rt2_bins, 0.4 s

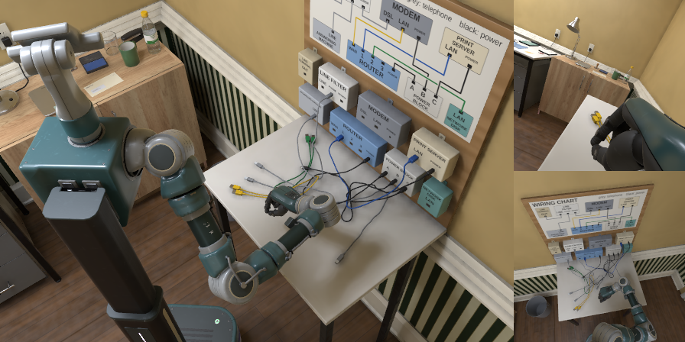R 190 -367 85, 8 47 -88, 72 58 38, 0, tips 12 42 123, 18 52 125, 7 44 68, -10 42 60, -21 40 55. Base. Camera -626 -485 1248, 64 11 -76, 8 -99 -8

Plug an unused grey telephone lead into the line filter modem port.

0 150 94 131 133 158 80 254 128 128 128 128 128 128 128 128 128 128 128 128 128 128 128 128 128 128
